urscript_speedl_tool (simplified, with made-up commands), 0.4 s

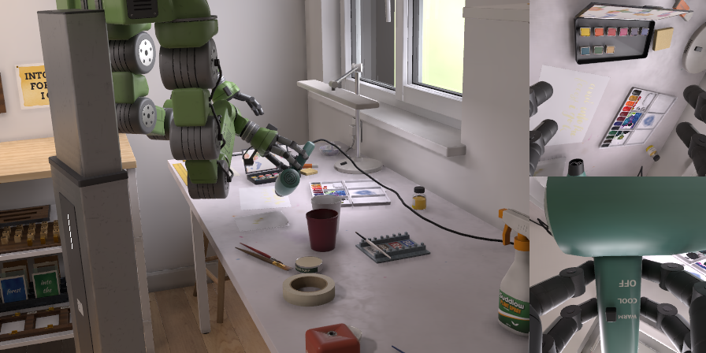R 73 496 1864, 82 56 -15, -19 50 84, 29, tips 18 -22 146, 18 23 146, -18 23 146, -18 -22 146. L -91 441 2214, 51 86 -2, 79 -45 42, 109, tips 19 63 147, 18 -62 147, -18 -63 146, -18 63 147. Base. Camera 649, -1 27 96, 100 5 0

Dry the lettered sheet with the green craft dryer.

right: speedl(in_tool([-0.018, 0.030, -0.006, 0.00, 0.00, 0.00]), a=5)
right: rq_move(226)
right: set_thumb([0.000, 0.000, 0.000])
right: set_index([0.000, 0.000, 0.000])
right: set_middle([0.000, 0.000, 0.000])
right: set_ring([0.000, 0.000, 0.000])
left: speedl(in_tool([0.000, 0.000, 0.000, 0.00, 0.00, 0.00]), a=5)
left: rq_move(35)
left: set_thumb([0.000, 0.000, 0.000])
left: set_index([0.000, 0.000, 0.000])
left: set_middle([0.000, 0.000, 0.000])
left: set_ring([0.000, 0.000, 0.000])
set_base([0.000, 0.000, 0.000])
